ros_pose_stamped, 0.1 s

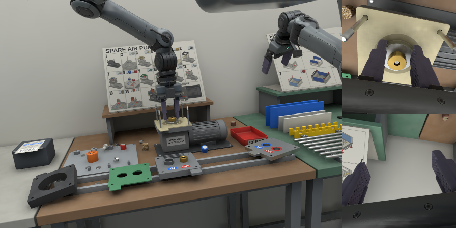R 417 -289 1135, 60 -8 -79, -17 96 -23, 94. L 401 165 991, 0 -1 -100, -4 -100 1, 38. Base. Camera -651 367 1268, 95 -18 -24, -21 -97 -9
right_pose: {position: {x: 0.4171, y: -0.2889, z: 1.1355}, orientation: {x: -0.120, y: 0.939, z: -0.083, w: 0.310}}
right_gripper: {position: 0.0940}
left_pose: {position: {x: 0.4005, y: 0.1654, z: 0.9914}, orientation: {x: 1.000, y: -0.019, z: 0.000, w: 0.004}}
left_gripper: {position: 0.0375}
base: {forward: 0.0000, left: 0.0000, turn_left: 0.000}

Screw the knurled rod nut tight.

right_pose: {position: {x: 0.4164, y: -0.2879, z: 1.1350}, orientation: {x: -0.119, y: 0.940, z: -0.083, w: 0.310}}
left_pose: {position: {x: 0.3797, y: 0.1768, z: 0.9914}, orientation: {x: 1.000, y: -0.020, z: 0.000, w: 0.005}}
